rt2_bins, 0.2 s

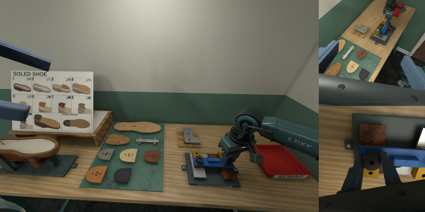R 470 -192 86, 2 0 -100, -43 90 -1, 31. L 245 237 466, 56 -61 -56, -81 -53 -23, 110. Base. Camera 118 18 533, 83 17 -54, 21 -98 0

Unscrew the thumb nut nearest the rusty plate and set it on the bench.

0 129 128 128 128 128 172 254 128 128 128 128 128 128 0 128 128 128
